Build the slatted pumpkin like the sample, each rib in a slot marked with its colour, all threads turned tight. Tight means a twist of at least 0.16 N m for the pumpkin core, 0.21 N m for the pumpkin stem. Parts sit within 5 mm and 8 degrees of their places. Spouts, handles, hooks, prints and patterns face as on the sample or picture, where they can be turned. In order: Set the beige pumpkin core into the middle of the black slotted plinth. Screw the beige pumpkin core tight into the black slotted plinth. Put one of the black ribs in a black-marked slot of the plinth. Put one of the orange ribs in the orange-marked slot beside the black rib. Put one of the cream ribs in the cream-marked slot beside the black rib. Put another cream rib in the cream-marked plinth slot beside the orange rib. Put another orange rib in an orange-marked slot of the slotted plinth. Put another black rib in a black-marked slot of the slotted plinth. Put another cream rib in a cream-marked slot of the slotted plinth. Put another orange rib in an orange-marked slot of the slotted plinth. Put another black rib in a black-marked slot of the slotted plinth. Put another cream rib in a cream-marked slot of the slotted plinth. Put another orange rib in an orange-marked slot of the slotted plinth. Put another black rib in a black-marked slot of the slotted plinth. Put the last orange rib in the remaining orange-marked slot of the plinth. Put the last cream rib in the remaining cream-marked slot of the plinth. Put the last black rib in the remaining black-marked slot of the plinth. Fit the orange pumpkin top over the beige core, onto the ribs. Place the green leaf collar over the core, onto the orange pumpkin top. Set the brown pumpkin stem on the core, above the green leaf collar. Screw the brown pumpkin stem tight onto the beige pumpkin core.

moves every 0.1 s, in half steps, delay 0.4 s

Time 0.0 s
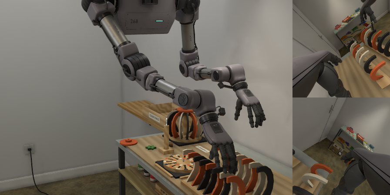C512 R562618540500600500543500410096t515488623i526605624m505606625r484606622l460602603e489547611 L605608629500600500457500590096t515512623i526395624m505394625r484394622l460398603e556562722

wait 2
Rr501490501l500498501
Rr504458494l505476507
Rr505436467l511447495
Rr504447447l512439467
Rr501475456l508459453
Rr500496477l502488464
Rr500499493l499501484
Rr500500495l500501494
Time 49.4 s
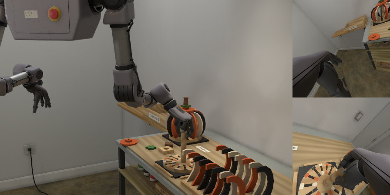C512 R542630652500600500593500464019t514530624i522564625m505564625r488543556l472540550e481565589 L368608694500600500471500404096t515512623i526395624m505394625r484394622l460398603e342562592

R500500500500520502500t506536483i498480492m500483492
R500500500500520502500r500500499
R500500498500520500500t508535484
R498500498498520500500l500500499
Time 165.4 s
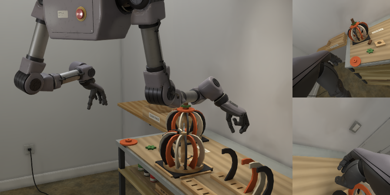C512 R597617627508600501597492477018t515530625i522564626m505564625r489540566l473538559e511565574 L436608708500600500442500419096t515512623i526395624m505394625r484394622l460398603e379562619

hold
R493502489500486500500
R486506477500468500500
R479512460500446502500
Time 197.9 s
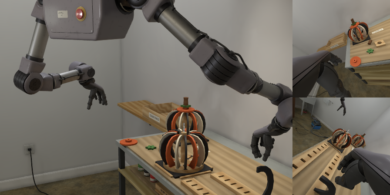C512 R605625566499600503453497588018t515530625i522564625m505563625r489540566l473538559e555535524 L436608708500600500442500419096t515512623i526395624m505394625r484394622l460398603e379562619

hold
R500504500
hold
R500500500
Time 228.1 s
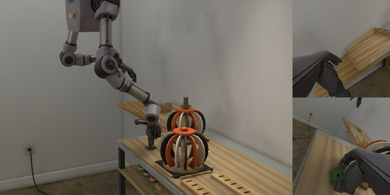C512 R505664714500600500507500600046t515517624i523578625m505578625r489540566l473537560e451557686 L466608886500600500410500456096t515512623i526395624m505394625r484394622l460398603e374562835

R502504500
R500504500
R500504500
R500504500
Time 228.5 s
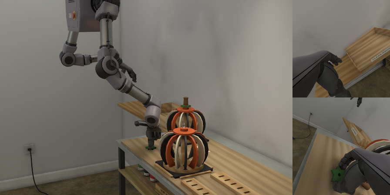C512 R505666714500600500507500600047t515516624i523578625m505578625r489540566l473538560e452558688 L466608886500600500410500456096t515512623i526395624m505394625r484394622l460398603e374562835

R500500500
hold
hold
hold
hold
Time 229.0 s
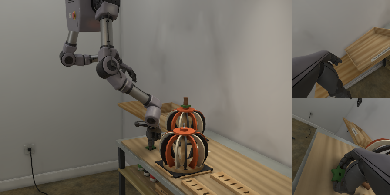C512 R505667714500600500507500600047t515516624i523578625m505578625r489540566l473538560e453558688 L466608885500600500410500456096t515512623i526395624m505394625r484394622l460398603e374562835

hold
Rt500502500i500498500m500498500
Rt500504500i500495500m500496500
Rm500496500
Rt500504500i500495500m500496500
Rt500504500i500495500m500496500
Rt500499500m500496500
Rt500505500i500498500m500498500r500500499
Rt501516497i500494498m500494498r500500497l500500498
Rt502527493i499489497m500491496
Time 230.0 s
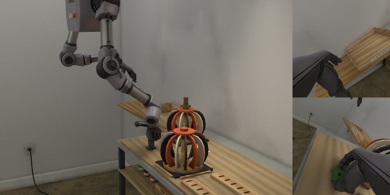C512 R505667714500600500507500600040t515519624i523573625m505573625r489540566l473538560e453558688 L466608886500600500410500456096t515512623i526395624m505394625r484394622l460398603e374562835

Rt502527493i499488497m500489496r500500497l500500497
R500496502t502526493i499486497m500487496r500500497
R500478502l500500498
R502460500502506500500r500500497l500500498
R509452493502532500500t503526492r500500497l500500498
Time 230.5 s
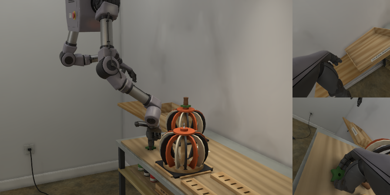C512 R505667714500600500507500600034t515522624i523571625m505571625r489540564l473538558e453558688 L466608885500600500410500456096t515512623i526395624m505394625r484394622l460398603e374562835

R515452485502560498500
R524444476502576498500r500501497l500501498
R531436468502580498500
R535434467500576500500
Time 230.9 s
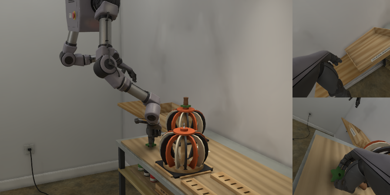C512 R505661714500600501510500600034t515522624i523570625m505571625r489540560l473538556e450556685 L466608886500600500410500456096t515512623i526395624m505394625r484394622l460398603e374562835

R531438468500570500500r500501499l500501498
R531442468500566498500
R531444464500562498500
R529446462500560498500
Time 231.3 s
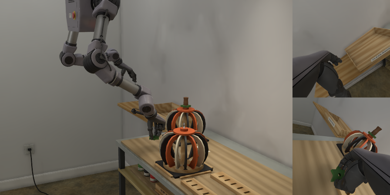C512 R510649709500600501558499582034t515522624i523571625m505571625r488541557l473538553e440549675 L466608885500600500410500456096t515512623i526395624m505394625r484394622l460398603e374562835

R531446458498562498500r500501499l500501499
R532446456498562498500
R534444453498566498500
R537438443498574500500
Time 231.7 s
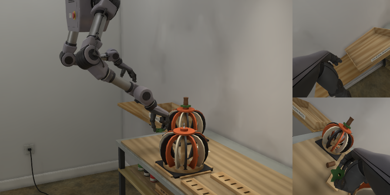C512 R516637702500600501588499548034t515522624i523571625m505571625r488542556l472539552e432544671 L466608886500600500410500456096t515512623i526395624m505394625r484394622l460398603e374562835

R539434437500580500500
R542434429500582500500
R540440425498584500500
R540448421498586502500
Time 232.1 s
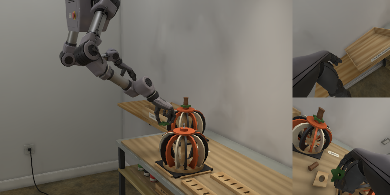C512 R523626693501600500600499505034t515522624i523571625m505571625r488543556l472540551e432539665 L466608885500600500410500456096t515512623i526395624m505394625r484394622l460398603e374562835

R539456419498586502500
R537468415498584502500
R535480411498584502500
R533496414500582502500
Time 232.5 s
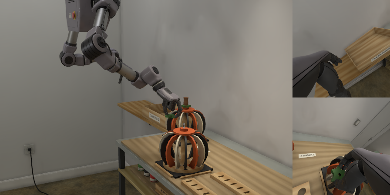C512 R531613679501600501586500449034t515522624i523571625m505571625r488543556l472540551e442531656 L466608885500600500410500456096t515512623i526395624m505394625r484394622l460398603e374562835

R529508418500582502500
R519516439500566502500
R511520463498548502500
R503518484498526500500t504526493
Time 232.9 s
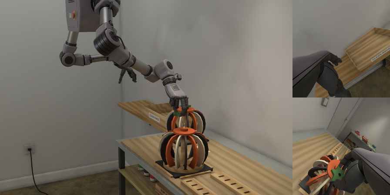C512 R538607662501600501544500410034t515522624i523571625m505571625r488543556l472540551e456526653 L466608885500600500410500456096t515512623i526395624m505394625r484394622l460398603e374562835

R500514496
hold
hold
hold
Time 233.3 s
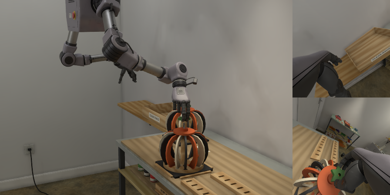C512 R542610651500600500504500400034t515522624i523571625m505571625r488543556l472540551e464533659 L466608885500600500410500456096t515512623i526395624m505394625r484394622l460398603e374562835

hold
R500502498
R498506496500496500500
R498510498500494500500
R498510498
R500508500
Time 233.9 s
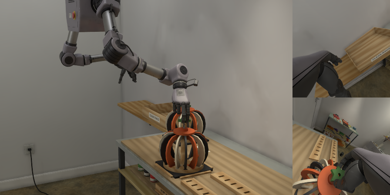C512 R542612651501600500502500400034t516522624i523571625m505571625r488543556l472540551e465536661 L466608885500600500410500456096t515512623i526395624m505394625r484394622l460398603e374562835

R502508500
R500510500
R500510500
R500510500
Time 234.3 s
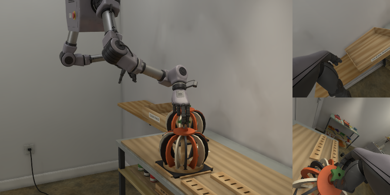C512 R542613651501600500505500400034t516522624i523571625m505571625r488543556l472540551e464536662 L466608886500600500410500456096t515512623i526395624m505394625r484394622l460398603e374562835

R500510500
R500510500
R500510500
R500512500
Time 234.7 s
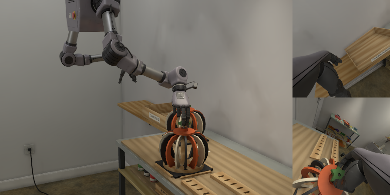C512 R542615651501600500505500400034t516522624i523571625m505571625r488543556l472540551e464538663 L466608886500600500410500456096t515512623i526395624m505394625r484394622l460398603e374562835

R500512500
R500508500t501514497i499493499m500494498
R500506500t500501500i500499500m500499500
Rt500499500i500501500m500501500
